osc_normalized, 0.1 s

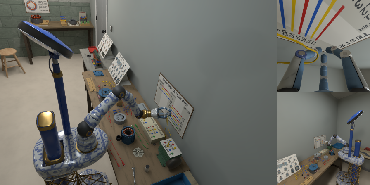R 717 -29 333, 85 -46 25, -23 11 97, 14, tips 0 -15 147, 13 7 147, -13 7 146. Base. Camera -32 -887 1302, 37 72 -59, 92 -38 11

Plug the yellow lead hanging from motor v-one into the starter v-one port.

[-0.002, 0.016, 0.042, -0.004, -0.010, -0.001, 0.80, 0.000, 0.000, 0.000, 0.000, 0.000, 0.000, 0.000, 0.000, 0.000, 0.000, 0.000, 0.000]
